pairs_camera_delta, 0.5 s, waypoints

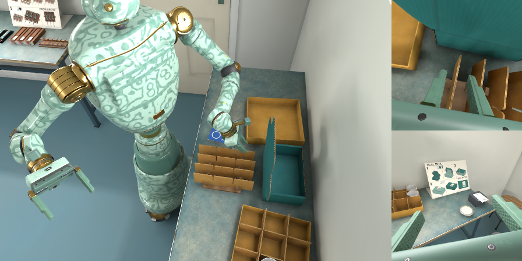R -340 193 733, 70 67 -23, -62 42 -66, 110. L 211 70 1169, 58 55 60, -18 80 -57, 33. Base. Camera 1123, -6 -59 -81

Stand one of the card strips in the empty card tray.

R: position x=+0 y=+0 z=+0 | L: position x=+20 y=+36 z=+44 rotation rx=-0.3 ry=+0.7 rz=+0.6 | base forward=+0 left=+0 turn_left=+0.0
